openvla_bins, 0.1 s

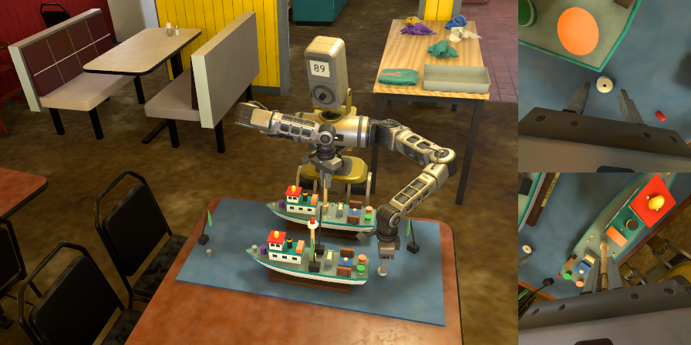R 246 42 1729, 7 84 55, -62 -39 68, 11. L 424 311 1599, 6 83 55, 14 -55 82, 50. Base. Camera 1212, -6 -84 -55

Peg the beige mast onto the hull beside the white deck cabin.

128 129 129 128 128 128 1 128 128 128 128 128 128 117 128 128 128
